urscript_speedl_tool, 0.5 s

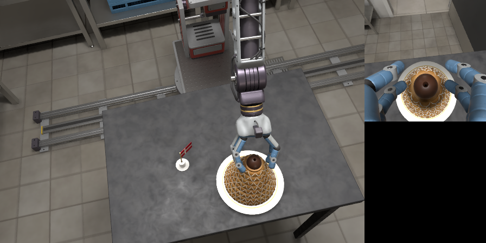R 124 881 347, 6 74 -67, -100 0 -9, 63, tips 18 -40 147, 18 39 147, -18 41 147, -18 -40 147. Camera 1075, -8 87 49, 100 10 0

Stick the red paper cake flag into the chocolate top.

speedl(in_tool([-0.035, 0.028, -0.087, -0.03, 0.03, 0.03]), a=5)
rq_move(170)
set_thumb([0.000, 0.026, 0.000])
set_index([0.000, -0.025, 0.000])
set_middle([0.000, -0.025, 0.000])
set_ring([0.000, 0.025, 0.000])
